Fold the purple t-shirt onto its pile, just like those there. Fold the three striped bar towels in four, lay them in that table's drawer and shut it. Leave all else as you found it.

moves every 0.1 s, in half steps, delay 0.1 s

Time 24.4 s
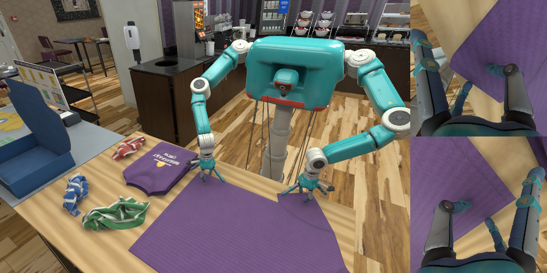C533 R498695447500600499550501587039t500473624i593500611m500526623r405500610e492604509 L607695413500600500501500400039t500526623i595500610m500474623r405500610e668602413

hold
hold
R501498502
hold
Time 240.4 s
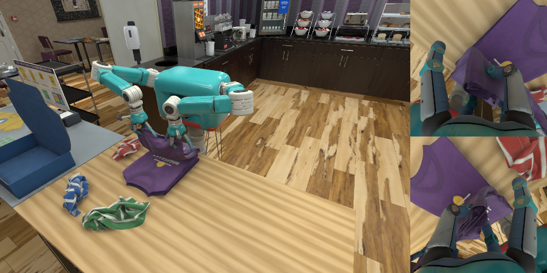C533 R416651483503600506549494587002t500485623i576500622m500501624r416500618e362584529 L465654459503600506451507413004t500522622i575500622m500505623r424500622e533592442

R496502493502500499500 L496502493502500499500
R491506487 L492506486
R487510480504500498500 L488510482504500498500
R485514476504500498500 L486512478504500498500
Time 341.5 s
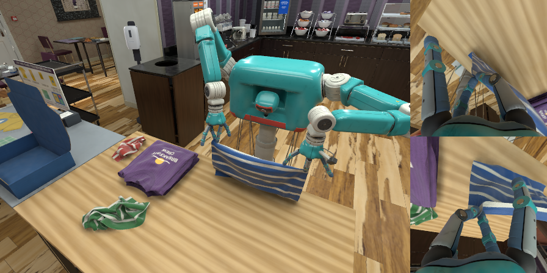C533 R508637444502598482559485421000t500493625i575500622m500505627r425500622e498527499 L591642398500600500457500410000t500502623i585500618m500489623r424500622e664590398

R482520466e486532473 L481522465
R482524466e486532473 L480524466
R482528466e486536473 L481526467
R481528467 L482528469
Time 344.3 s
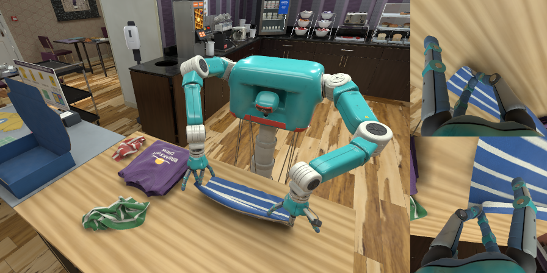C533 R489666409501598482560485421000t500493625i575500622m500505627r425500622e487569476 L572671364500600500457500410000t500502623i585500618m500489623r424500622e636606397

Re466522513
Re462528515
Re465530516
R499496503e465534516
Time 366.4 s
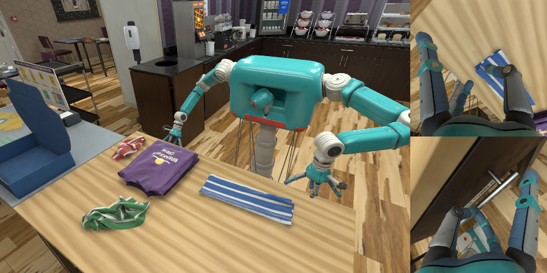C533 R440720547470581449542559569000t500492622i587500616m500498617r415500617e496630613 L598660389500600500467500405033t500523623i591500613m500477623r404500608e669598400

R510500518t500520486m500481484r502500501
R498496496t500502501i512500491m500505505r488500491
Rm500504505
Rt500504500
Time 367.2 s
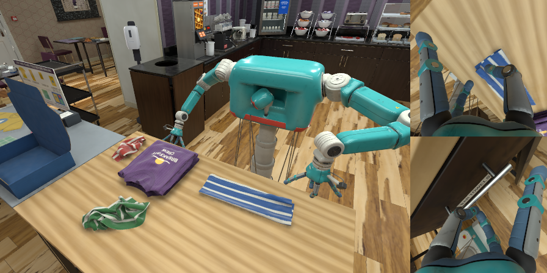C533 R440720548470581449542559569000t500493623i594500611m500502622r406500610e496630613 L598660389500600500467500405033t500523623i591500613m500477623r404500608e669598400

R508498512486500508500t500492499i503500497m500510500r498500499e518500508
R508498518482500512500t500484500m500522502r498500498
R510500518480500512500t500484501i503500497
R510498516478500514500t500490501i502500498r499500499
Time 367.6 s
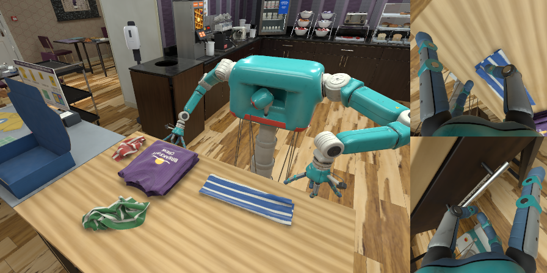C533 R441720550465573441538569562016t500483623i593500611m500513622r405500610e507635614 L598660389500600500467500405033t500523623i591500613m500477623r404500608e669598400

R506498510476500516500r498500498
R506498506474500518500i502500498r498500498
R504498502472500518500t500501500i502500498r497500497
R502498500472500518500i502500498
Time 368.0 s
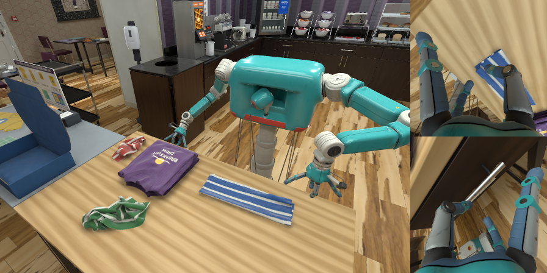C533 R442719551457556429529583547033t500477623i592500612m500523623r407500611e524650604 L598660389500600500467500405033t500523623i591500613m500477623r404500608e669598400

R502496498474500518500i502500498
R502496498474500516500i502500498
R500498496472498516500
R498498494472500518500
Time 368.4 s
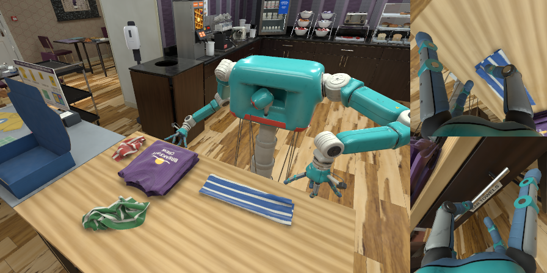C533 R442718551451534420518594529032t500478623i590500614m500523623r406500611e526658594 L598660389500600500467500405033t500523623i591500613m500477623r404500608e669598400

R498498494472500518500i504500497
R498498492478500514500
R494498488
R490500482i503500497
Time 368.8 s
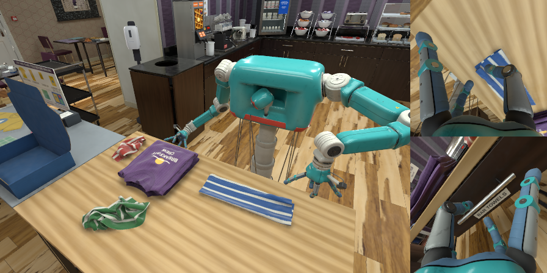C533 R441718549448514415507599512032t500478623i592500612m500523623r406500611e522662587 L598660389500600500467500405033t500523623i591500613m500477623r404500608e669598400

R486502474i503500497
R482504470i503500497
R482504470
R484502474
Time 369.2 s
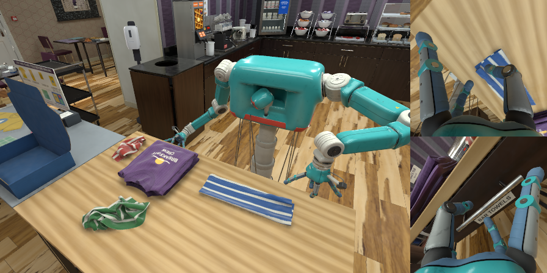C533 R438719544449514415507599512032t500478623i593500612m500523623r406500611e519663584 L598660389500600500467500405033t500523623i591500613m500477623r404500608e669598400

R488502480
R490500486
Ri502500498
Ri502500498
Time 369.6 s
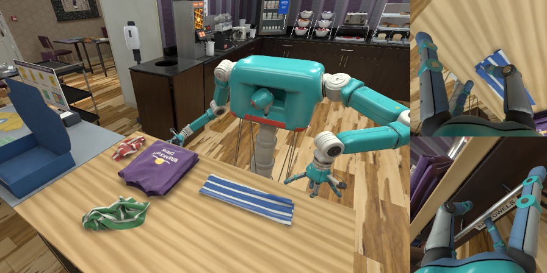C533 R435719540448514416507599512032t500478623i595500610m500523623r406500611e518664582 L598660389500600500467500405033t500523623i591500613m500477623r404500608e669598400

R502500498i502500498
hold
Rt500505500m500495500r498500498
Ri501500499
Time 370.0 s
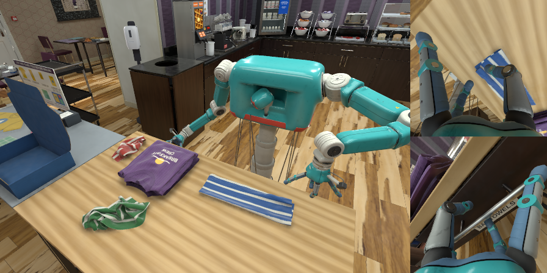C533 R435720540448514416507599512030t500479623i595500609m500522623r406500611e518664582 L598660389500600500467500405033t500523623i591500613m500477623r404500608e669598400

Rt500505500m500495500
Rt500505500m500495500r497500497
Rt500505500m500495500
Rt500505500m500495500
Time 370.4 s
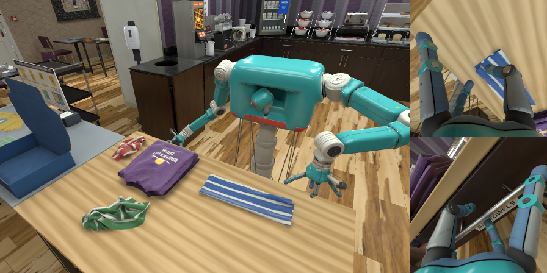C533 R435720540448514416507599512017t500486623i596500609m500516623r407500611e518664582 L598660389500600500467500405033t500523623i591500613m500477623r404500608e669598400

Rt500505500m500495500
Rt500505500m500495500
Rt500505500m500499500
Rt500506499m500500499
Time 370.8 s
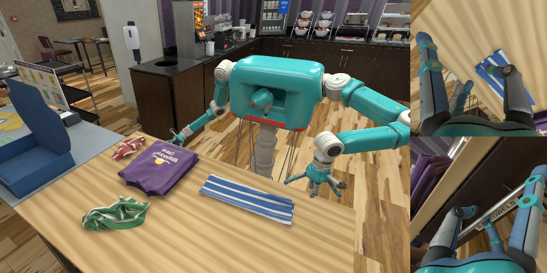C533 R435720540448514416506599512008t500492623i596500609m500513624r407500611e518664582 L598660389500600500467500405033t500523623i591500613m500477623r404500608e669598400

Rt500505500
Rt500504497m500490495r498500498
Rt500510492i498500502m500478488r499500500
Rt500517486i495500504m500469478r502500502
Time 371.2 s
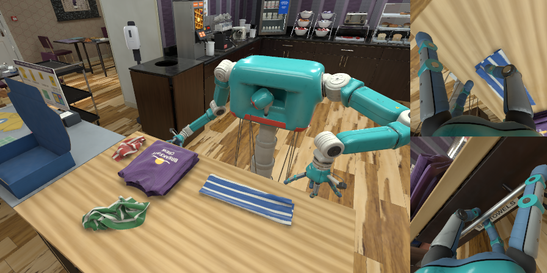C533 R435720539448514416506599513000t500498621i596500609m500511623r407500611e518664582 L598660389500600500467500405033t500523623i591500613m500477623r404500608e669598400

Rt500517486i492500506m500467474r505500504
Rt500515488i494500505m500470476
Ri495500504r507500505
hold
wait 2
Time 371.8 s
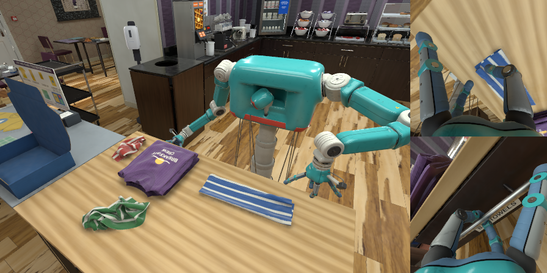C533 R435720539448514416507599512000t500500619i597500607m500508622r408500612e517664581 L598660389500600500467500405033t500523623i591500613m500477623r404500608e669598400

hold
Rm500470475
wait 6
R504496508
R506496512
R508498516
R510498520m500470475
R512498524500500498500t500515488
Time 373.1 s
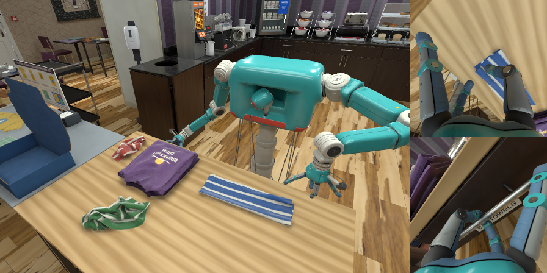C533 R435720539449513415506599512000t500500619i597500608m500509622r409500613e517664581 L598660389500600500467500405033t500523623i591500613m500477623r404500608e669598400

R514498528r505500504
R516498530500500498500
R516498530
R514498528
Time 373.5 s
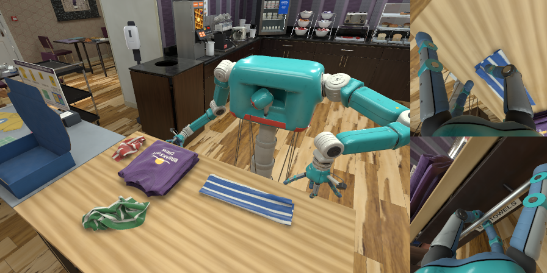C533 R437720541449513415507599512000t500500619i597500607m500509622r408500613e518664582 L598660389500600500467500405033t500523623i591500613m500477623r404500608e669598400

R514498526
R512498526
R512498526
R512496524
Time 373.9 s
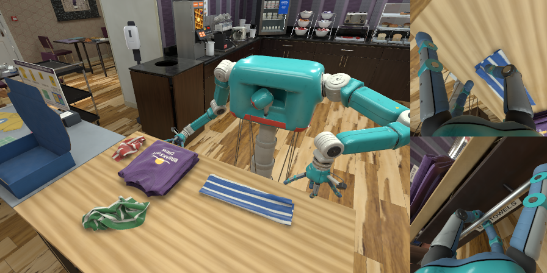C533 R438720544449513415507599512000t500500619i597500607m500509622r408500613e519663584 L598660389500600500467500405033t500523623i591500613m500477623r404500608e669598400

R512496524
R512498524
R512498526500500498500
R512496526
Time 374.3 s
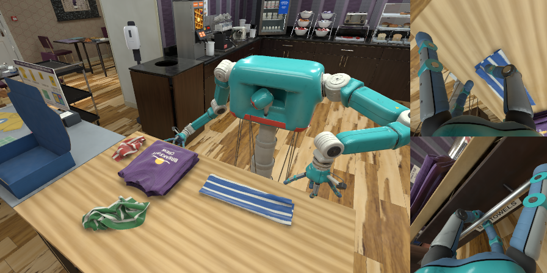C533 R439720546449513415507599512000t500500619i597500607m500509622r409500613e520663585 L598660389500600500467500405033t500523623i591500613m500477623r404500608e669598400

R512496526
R510498524
R510498522
R508496520500500498500
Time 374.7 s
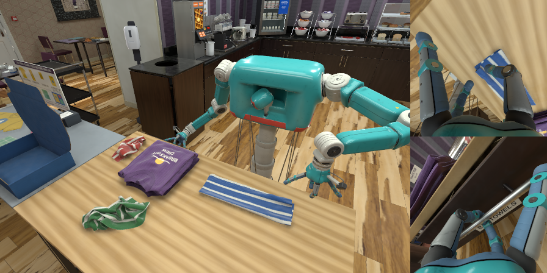C533 R440720548449513415507599512000t500500619i597500607m500509622r409500613e520663585 L598660389500600500467500405033t500523623i591500613m500477623r404500608e669598400

hold
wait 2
R506498516r506500504
R510498520
R512496524
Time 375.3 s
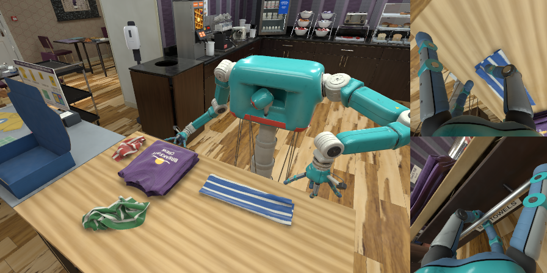C533 R441720548449513415507599511000t500500619i597500607m500509622r409500613e520662586 L598660389500600500467500405033t500523623i591500613m500477623r404500608e669598400

R512496526502500498500
R512498524
R512498524
R510498524502500498500
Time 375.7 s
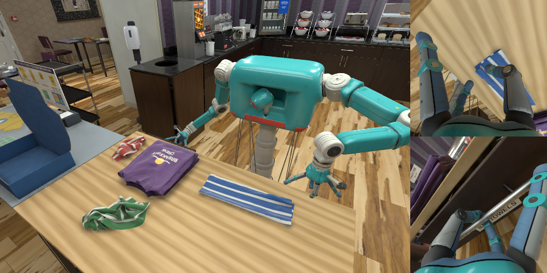C533 R442720551449514415507599512000t500501619i597500607m500509622r410500613e521662587 L598660389500600500467500405033t500523623i591500613m500477623r404500608e669598400

R512496526
R512496526
R512498526
R510498524502500498500
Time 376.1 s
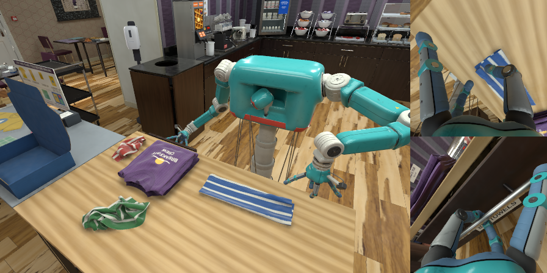C533 R444720553449515415508599513000t500501619i597500607m500509622r410500613e522661588 L598660389500600500467500405033t500523623i591500613m500477623r404500608e669598400

R510496524
R512496524
R512498526502500498500
R510498526
